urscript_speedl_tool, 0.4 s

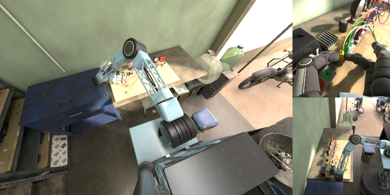R -285 800 756, 49 51 71, 84 -5 -55, 11, tips 0 -18 157, 30 94 176, 0 16 159, -30 95 176. Camera 855, 0 86 51, 100 0 0

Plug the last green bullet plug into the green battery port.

speedl(in_tool([0.006, 0.001, -0.005, 0.00, 0.00, 0.00]), a=5)
rq_move(230)
set_thumb([0.000, 0.000, 0.000])
set_index([0.000, 0.000, 0.000])
set_middle([0.000, 0.000, 0.000])
set_ring([0.000, 0.000, 0.000])
